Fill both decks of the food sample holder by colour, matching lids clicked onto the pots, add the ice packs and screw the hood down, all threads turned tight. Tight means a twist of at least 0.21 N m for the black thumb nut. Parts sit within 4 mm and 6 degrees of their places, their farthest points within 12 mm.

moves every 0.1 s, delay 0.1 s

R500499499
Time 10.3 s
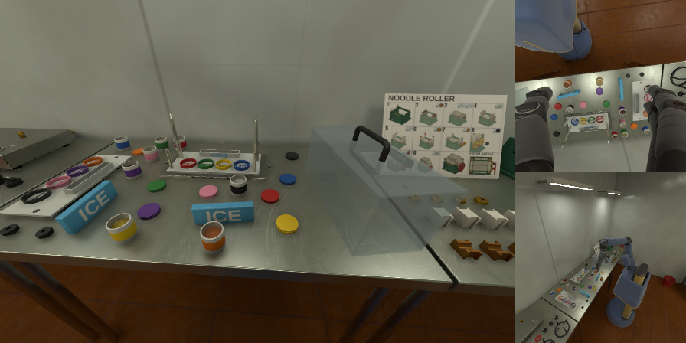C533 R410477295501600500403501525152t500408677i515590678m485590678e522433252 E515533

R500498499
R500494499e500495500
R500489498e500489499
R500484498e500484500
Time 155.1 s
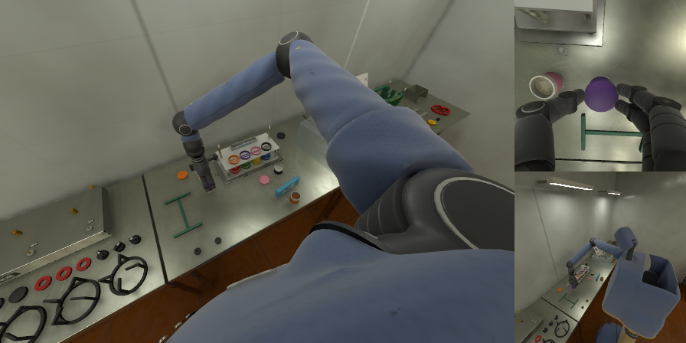C553 R435696379500600500549500413049t500464676i515535678m485536678e529559396 E470552

R524458523t500516495i500488497e531472502
R529465528t500516496m500488497e534474501
R533472531t500515496
R535478533i500489498m500488498
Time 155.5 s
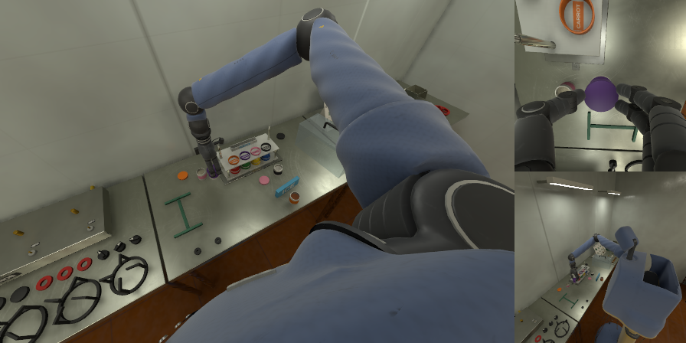C553 R444679389500600500549500413049t500464676i515535678m485536678e542547398 E470552

R536482534
R537486534e536492497
R538490534t500514496e534492496
R538493535
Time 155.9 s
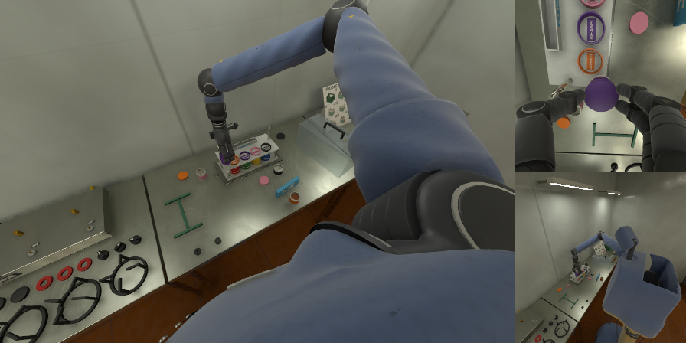C553 R460672404500600500549500413050t500464676i515535678m485536678e559542397 E470552

R538498534
R535503532
R526509523
R515512513
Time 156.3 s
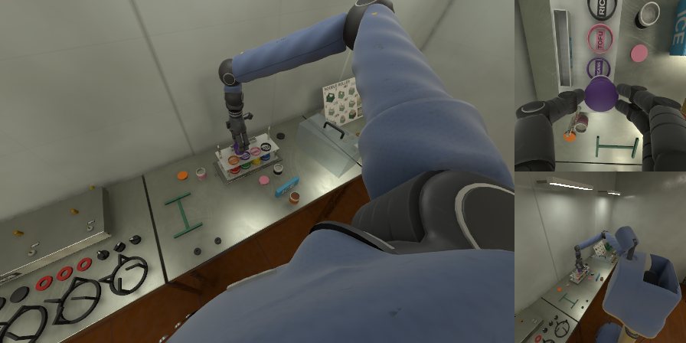C553 R476671420500600500549500413050t500464676i515535678m485536678e572541395 E470552

R505507504
hold
hold
hold
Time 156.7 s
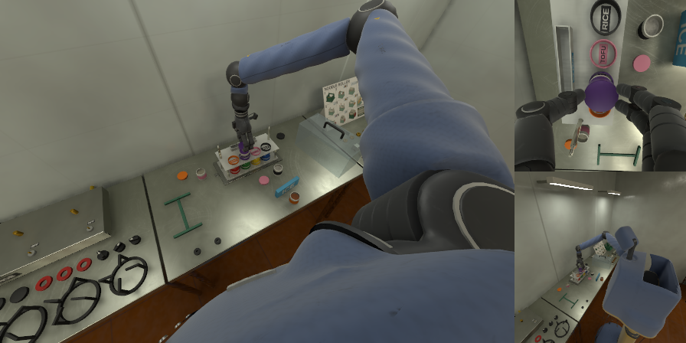C553 R480675423500600500549500413050t500464676i515535678m485536678e574543394 E470552

R500499498
hold
R500500498
hold
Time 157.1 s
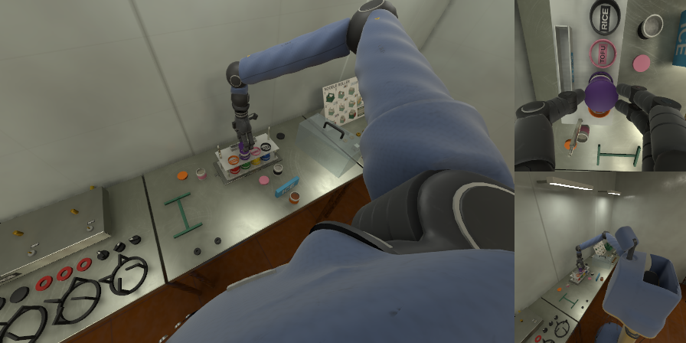C553 R480675423500600500549500413050t500464676i515535678m485536678e575543395 E470552

hold
hold
R499505498e496502501
R499512497
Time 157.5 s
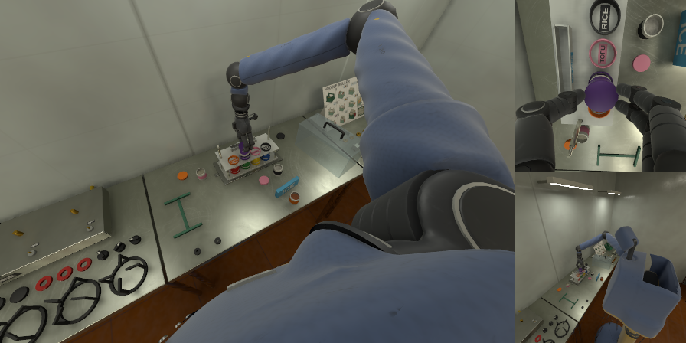C553 R480675423500600500549500413050t500464676i515535678m485536678e575544395 E470552

R499514497
R500512498
R500506499
hold
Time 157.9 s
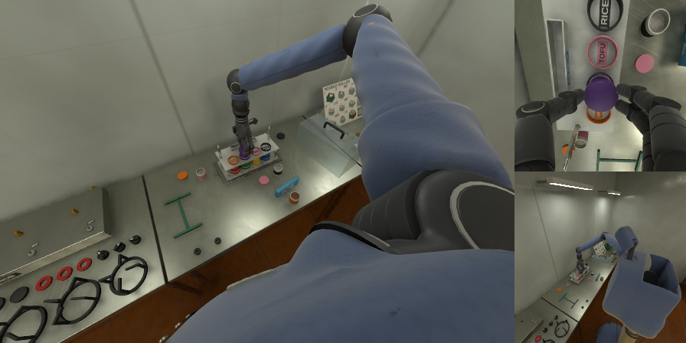C553 R480682423500600500549500413050t500463676i515535678m485536678e573546395 E470552

hold
Rt500511498i500492498m500491498
Rt500504499i500497499m500497499
Rt500499500i500501500m500501500
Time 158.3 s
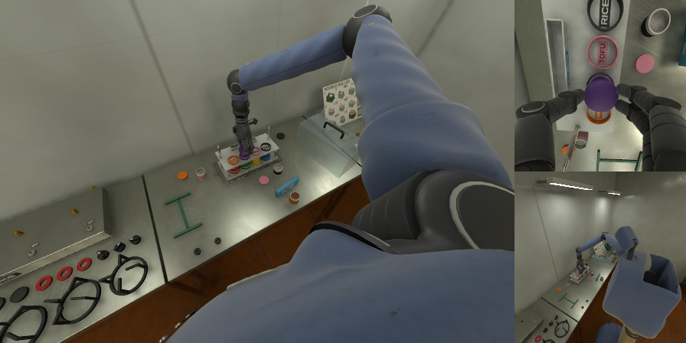C553 R480682423500600500549500413050t500463676i515535678m485536678e573546395 E470552

R499498498t500498500i500502500m500502500
Rt500497500i500503500m500503500
Rt500496500i500504500m500504500
Rt500492500i500509500m500507500
Rm500506500
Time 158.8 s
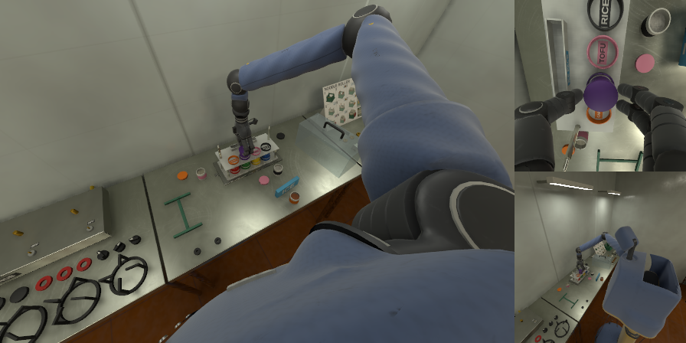C553 R480682423500600500549500413057t500459676i515538678m485539678e573546395 E470552

Rt500496500i500505500
hold
R500498499
hold
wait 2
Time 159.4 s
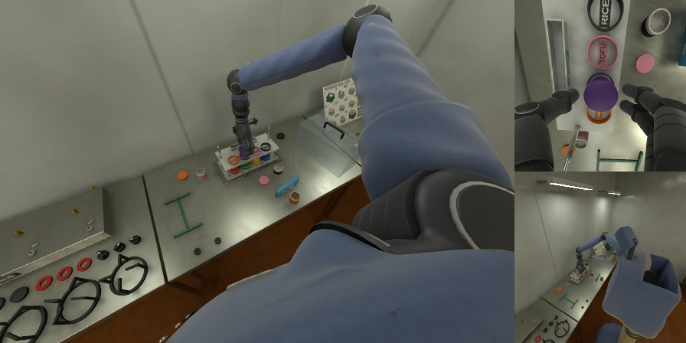C553 R480682423500600500549500413069t500453676i515545678m485545678e573546395 E470552

R499487499
R497476498
R487476496
R474484494
